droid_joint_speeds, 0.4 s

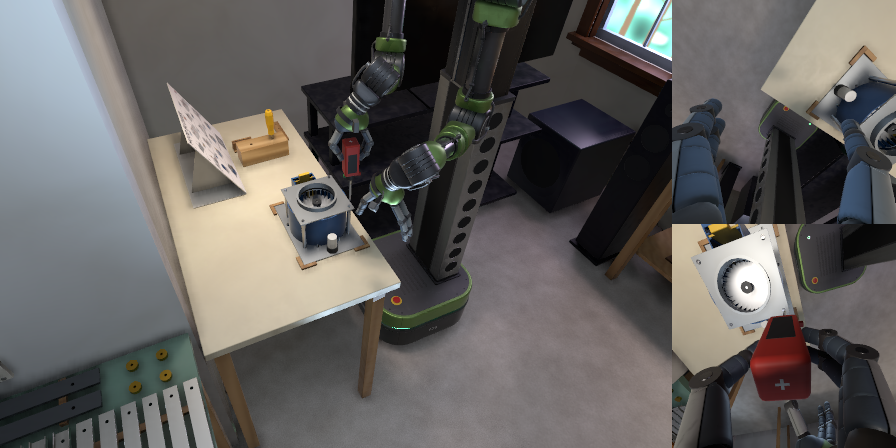R joints -56 15 104 -36 -98 -126, 404 142 1123, 0 0 -100, -98 18 0, 35, tips 0 -27 145, 12 25 146, -12 26 145. L joints 33 -6 114 42 -105 100, 402 342 1039, 0 -1 -100, 50 -86 1, 126, tips 0 75 146, 12 -74 146, -12 -74 147. Torso joints 823. Base. Camera 857 1047 1867, -29 -64 -71, -91 41 1

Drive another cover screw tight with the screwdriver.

[-0.01, -0.03, -0.04, -0.01, 0.07, 0.05, 0.84, 0.000, 0.000, 0.000, 0.000, 0.000, 0.000, 0.000, 0.000, 0.000, 0.00, 0.00, 0.00, 0.00, 0.00, 0.00, 0.00, 0.000, 0.000, 0.000, 0.000, 0.000, 0.000, 0.000, 0.000, 0.000, 0.000, 0.000, 0.000, 0.000]
